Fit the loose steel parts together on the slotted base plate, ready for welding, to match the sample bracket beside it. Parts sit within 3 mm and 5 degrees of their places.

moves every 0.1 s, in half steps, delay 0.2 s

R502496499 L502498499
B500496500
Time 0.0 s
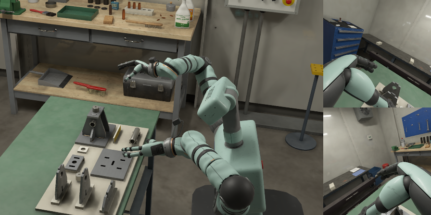C529 R473702689412541475468489594080t513490603i518589604m503590605e557711736 L492719585443540572577496563081t513510603i518411604m503411605e563695501

B500485500
B499471500
L504494516 B498458500
B498449500
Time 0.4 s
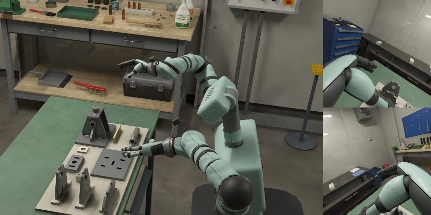C529 R473702691412541475468489594080t513490603i518589604m503590605e557711738 L492720587443540572577495563081t513510603i518411604m503411605e563695504

R507500512 B498443500
B498442500
B499445500
B499452500
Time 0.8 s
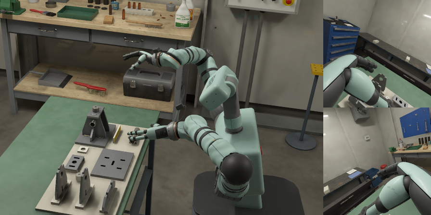C529 R476702717412541475468490594080t513490603i518589604m503590605e560711760 L496719613443540572577496563081t513510603i518411604m503411605e566694526

B499462500
B499475500
hold
hold
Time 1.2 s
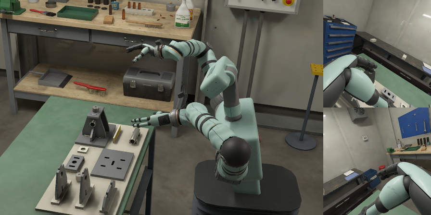C529 R478703736412541475468490594080t513490603i518589604m503590605e562711780 L498719632443540572577496563081t513510603i518411604m503411605e568695546

hold
hold
hold
hold
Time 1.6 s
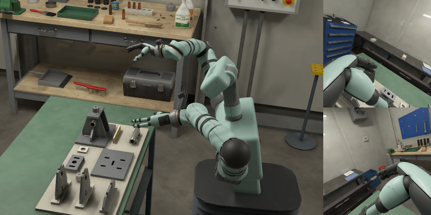C529 R478702734412541475468489594080t513490603i518589604m503590605e562711783 L498720631443540572577495563081t513510603i518411604m503411605e569695548

hold
hold
hold
hold
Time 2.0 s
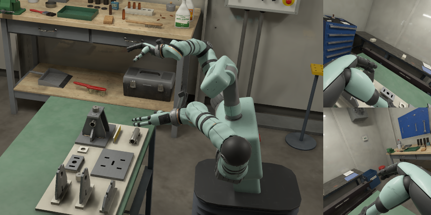C529 R479702737412541475468490594080t513490603i518589604m503590605e562711783 L498719633443540572577496563081t513510603i518411604m503411605e569695548

L503498501503500498500
L504502503511502491500
L506504503518502483500e501506493
L508506502525502479500
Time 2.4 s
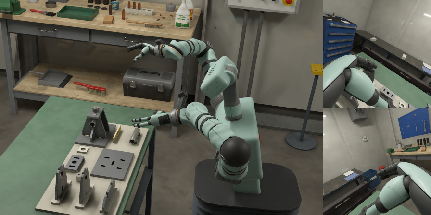C529 R479702736412541475468489594080t513490603i518589604m503590605e562711783 L498720632444539573577493563081t513510603i518411604m503411605e569695548

L510506506533504472500e502512487
L513504511541504468500e503512489
L515498514550504463500e498516485
L517490518559506458500e496522481
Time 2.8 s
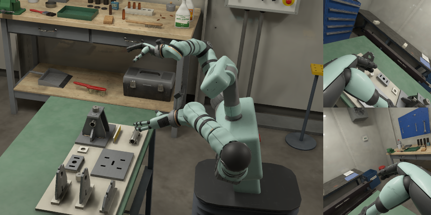C529 R479702736412541475468489594080t513490603i518589604m503590605e562711783 L500721634453532582575465557081t513510603i518411604m503410605e569697546

L518478520569506452500e495526480
L518466520576504448500e493530479
L514448517586504445500e492532477
L508432509593504441500e489536476
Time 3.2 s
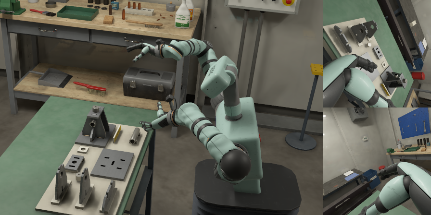C529 R479702736412541475468489594080t513490603i518589604m503590605e562711783 L503718639462503592556421526081t513510603i518411604m503410605e569702542

L496416497601502439500e487538477
L484408479606500436500e484540479
L469406460611498433500e481542479
L451410441614496429500
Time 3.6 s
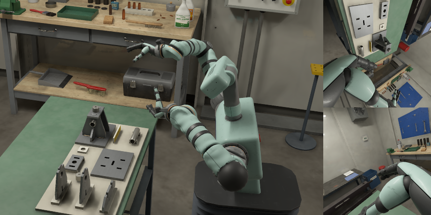C529 R479702736412541475468489594080t513490603i518589604m503590605e562711783 L503701639453458578515410460081t513510603i518411604m503410605e567709537

L435426422615494424500
L420450407614490422500e472546486
L409478400611488419500e469544490
L405512400607486417500e467544491
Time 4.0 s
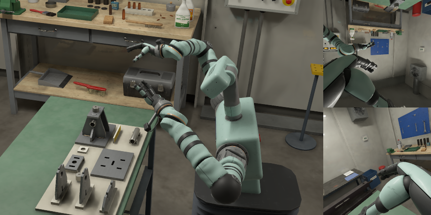C529 R479702736412541475468489594080t513490603i518589604m503590605e562711783 L491684627425444536483464408081t513510603i518411604m503410605e562718533

L407544408601486414500e465542495
L417572423593486413500e465538499
L429592439586484412500e464534502
L444602458579486412500e462532505
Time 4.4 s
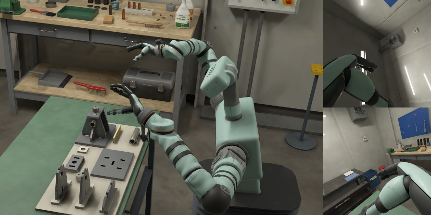C529 R479702736412541475468489594080t513490603i518589604m503590605e562711783 L467690602400499495503557418081t513510603i518411604m503410605e556727531

L465604478569488415500e466528505
L484604495560488418500e465520511
L498594508551490423500e468520509
L510584517544494427500e466518510
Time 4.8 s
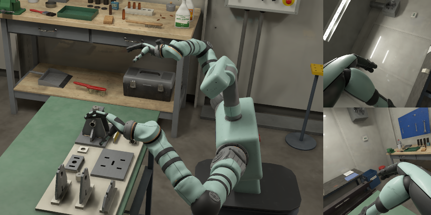C529 R478702736412541475468489594080t513490603i518589604m503590605e562711783 L456715594421562504556574461081t513510603i518411604m503410605e549734532

L520570523536496434500e471512509
L528558525528498440500e472512511
L528546525522500449500e475514509
L527534524518502458500e478510510
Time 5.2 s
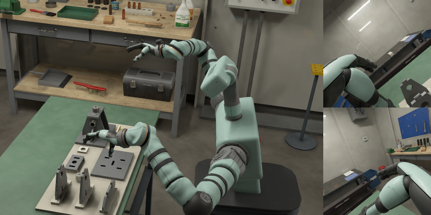C529 R479702736412541475468489594080t513490603i518589604m503590605e563711783 L460734599462589526589543484081t513510603i518411604m503410605e543737534

L527526519513502465500e483510507
L525518516509502472500
L518510511505502481500
L508504507503502489500
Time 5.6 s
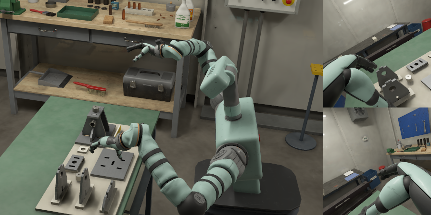C529 R479702736412541475468489594080t513490603i518589604m503590605e563711783 L466742604490592537598516487081t513510603i518411604m503410605e539739535

L504498503
hold
hold
hold
hold
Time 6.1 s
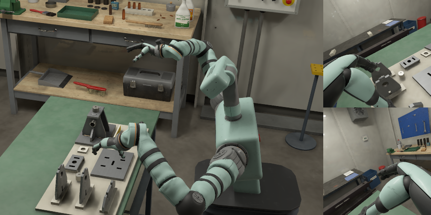C529 R479702736412541475468489594080t513490603i518589604m503590605e562711783 L468743606497592539599509486081t513510603i518411604m503410605e538738536

L504496500
hold
hold
L503496501
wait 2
L503508501t500495501i500505501m500506500
L503524501t500489501i500511501m500511500
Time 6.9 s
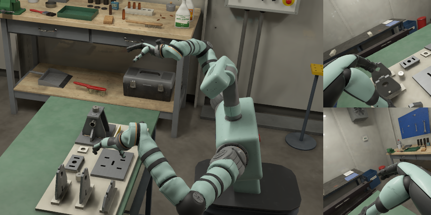C529 R479702736412541475468489594080t513490603i518589604m503590605e562711783 L468743606497592539599509486081t513510603i518411604m503410605e538738536

L503546501t500489501i500512501m500512500
L503568498t500488500i500511500m500512500
L503586498500498500500t500489500i500511500m500512500e515542489
L503596501t500488500i500511500m500512500
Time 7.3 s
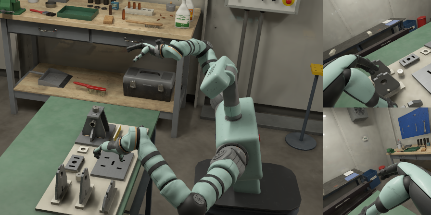C529 R479702736412541475468489594080t513490603i518589604m503590605e562711783 L468749606497592539599509486068t513501605i518421606m503420605e539740535

L503592501t500488500i500511500m500512500
L503580501t500489500i500511500m500511500
L503554501t500492500i500506500m500505500
L503530501t500497500i500504500m500504500
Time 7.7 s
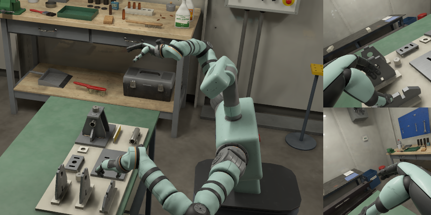C529 R479702736412541475468489594080t513490603i518589604m503590605e562711783 L468770606497592539599509487040t513487605i518435606m504435605e543749533

L504514500t500500499i500502500m500501500
Lt500494498i500506498m500504499
Lt500498500i500501500m500501500
Lt500496500i500503500m500501500
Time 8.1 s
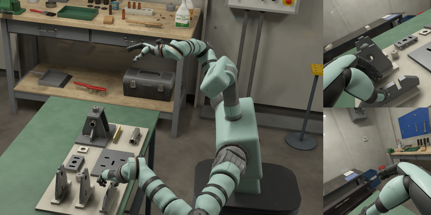C529 R479702736412541475468489594080t513490603i518589604m503590605e562711783 L468779606497592539599509487026t513481605i518442606m504442605e544754533

L500498500t500501501i500500501m500501501
L500502500t500497500i500505500m500505500
L497510499t500497500i500505500m500505500
L497520499t500496500i500506500m500506500
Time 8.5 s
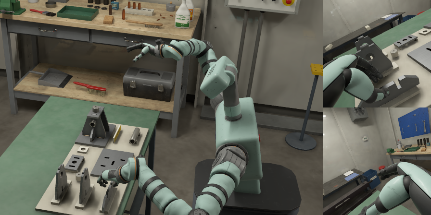C529 R479702736412541475468489594080t513490603i518589604m503590605e562711783 L468779606497592539599509487021t513477604i518445605m504443605e544754533

L500528500t500496500i500506500m500505500
L502522499i500506500m500506500
L503514501t500496500i500502499m500506499
L503506501t500496500i500500499m500506499
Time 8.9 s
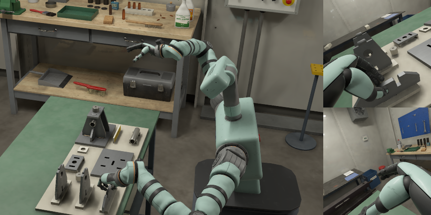C529 R479702736412541475468489594080t513490603i518589604m503590605e562711783 L467783606497592539599509487011t513474604i518451606m504450606e544757533

Lt500499500i500502500m500501500
Lt500494498i500506499m500502499
Lt501489496i499510497m500504498
Lt501486495i499510496m500505497
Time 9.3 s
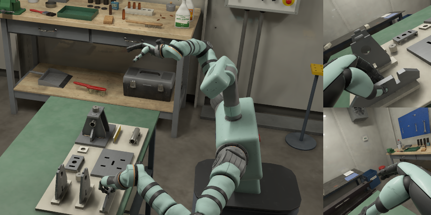C529 R479702736412541475468489594080t513490603i518589604m503590605e562711783 L467786606497592539599509487006t513472605i518453605m503454606e544758533

hold
Lt501486495i499511496m500506498
hold
hold
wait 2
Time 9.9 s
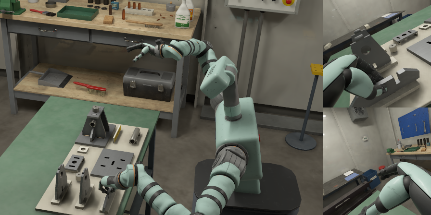C529 R479702736412541475468489594080t513490603i518589604m503590605e562711783 L467786606497592539599509487003t513471604i517456606m503455606e544758533

L502496499
L502486499
L504474503
L504460519
L503456537
L501460566
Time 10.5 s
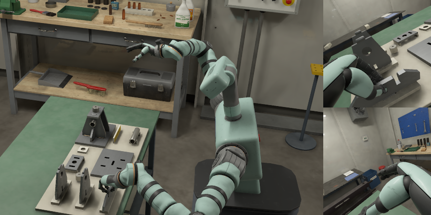C529 R478702736412541475468489594080t513490603i518589604m503590605e562711783 L467785606497592539599509487003t512471604i517456606m503455606e544757533

L501470591500502500500
L500478606e418528562
L499484608
L501490607
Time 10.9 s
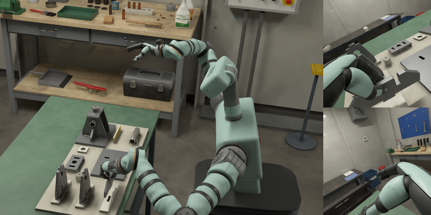C529 R479702736412541475468489594080t513490603i518589604m503590605e562711783 L467777619497592539599509486003t512471604i517456606m503455606e533757540

L502496605
L502502602503500501500
L502506593
L502510577
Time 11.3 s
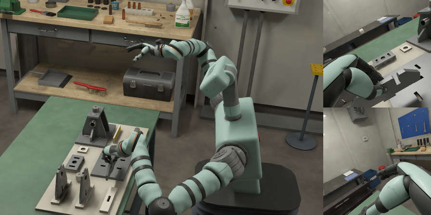C529 R478702736412541475468489594080t513490603i518589604m503590605e562711783 L466776643498592539599508486003t512471604i517456606m503455606e516761556

L502512556
L503514533
L503512514
L502504503
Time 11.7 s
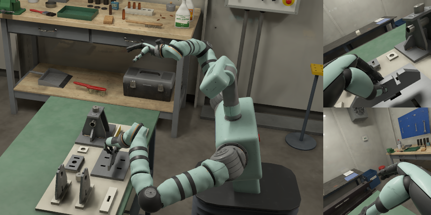C529 R478702736412541475468489594080t513490603i518589604m503590605e563711783 L466779661498592539599508486003t512471604i517456606m503455606e508764571

hold
hold
hold
hold
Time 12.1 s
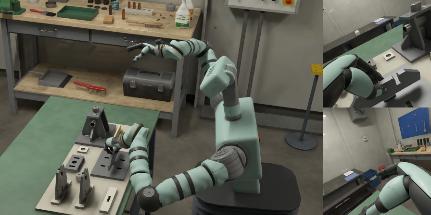C529 R479702736412541475468489594080t513490603i518589604m503590605e563711783 L466781663497592540599509486003t512471604i517456606m503455606e507766573

L503494496
hold
hold
hold
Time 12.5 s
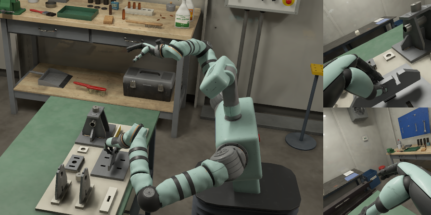C529 R478702736412541475468489594080t513490603i518589604m503590605e563711783 L466781663497592540599509486003t512471604i517456606m503455606e507766573

L501496497
L499500498499500498500
L496502500500500496500
L497504499
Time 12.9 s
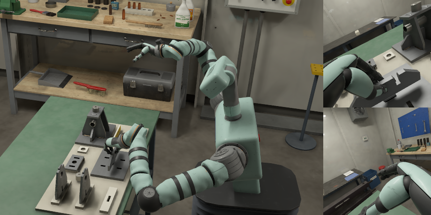C529 R478702736412541475468489594080t513490603i518589604m503590605e563711783 L466781663497592540599509486003t512471604i517456606m503455606e507766573

L502504499
L502504499
L502504499
L503504498
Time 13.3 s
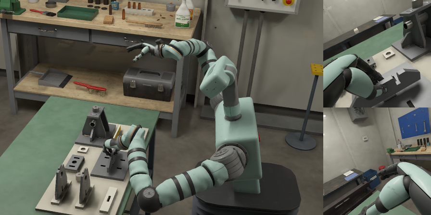C529 R478702736412541475468489594080t513490603i518589604m503590605e563711783 L465783663499592540599507486003t512471604i517456606m503455606e507767573

L503504498
L503502498
hold
hold
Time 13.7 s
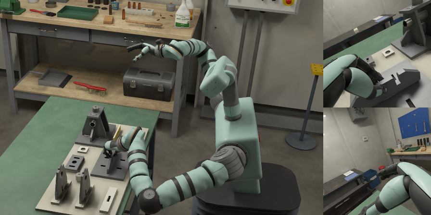C529 R478702736412541475468489594080t513490603i518589604m503590605e563711783 L465785663499592540599507486003t512471604i517456606m503455606e508768573

Lt501486495m501505497
L502498499t500493498i500505498m501502499
L502496499t500501500i500499500m499500500
Lm499499500
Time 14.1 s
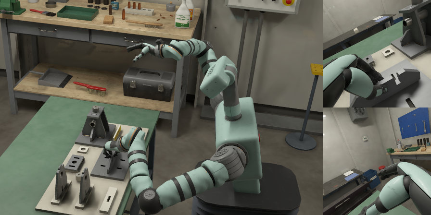C529 R479702736412541475468489594080t513490603i518589604m503590605e563711783 L465786663499592540599507486003t513471604i517456606m503455606e508768573

L502494499t500502500i500499500m500498500
L502486499t500502500i500498500m500498500
L502474499t500503500i500497500m500497500
L501454493498500501500t500508500i500489500m500489500
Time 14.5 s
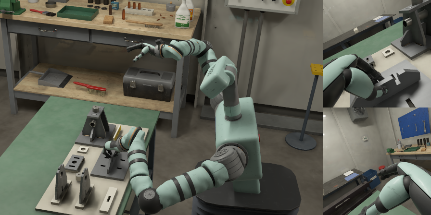C529 R479702736412541475468489594080t513490603i518589604m503590605e563711783 L465785663499592540599507486007t512473604i517454606m502453606e508768573

L497436486492500502500t500506500
L491432473481500504500t500503500m501493499
L486440459472500504500i501497499
L482450448467500507500
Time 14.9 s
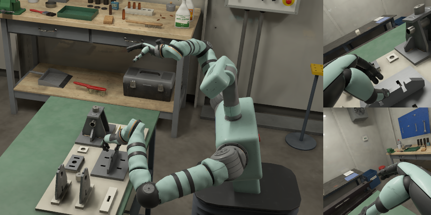C529 R479702736412541475468489594080t513490603i518589604m503590605e563711783 L464775661498593535599507486023t512480604i517444606m502443606e506762573

L478456441465500508500
L479464438464500506500
L478470437466500505500
L475474436467500507500
